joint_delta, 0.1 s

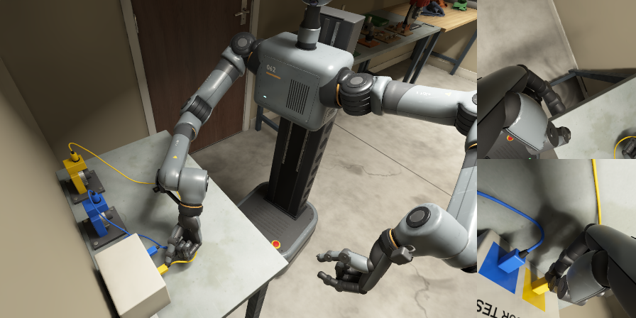R joints 54 13 -38 62 -144 60 38, 712 72 50, 93 22 -30, -34 22 -91, 0, tips 16 43 121, 24 50 125, 6 45 64, -13 42 57. L joints 69 108 -88 91 -42 58 -107, 531 395 194, 24 -86 -45, -22 -50 84, 10, tips 17 -28 123, 25 -64 125, 6 -44 75, -13 -40 67. Torso joints 599. Base. Camera 881 415 769, -57 -45 -69, -65 76 5

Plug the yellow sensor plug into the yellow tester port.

R492505493521488501515500t502502499i499492496m500499502r500500502 L500501500501500500500501t500501501i500499500m500500499r500500500 B501500499
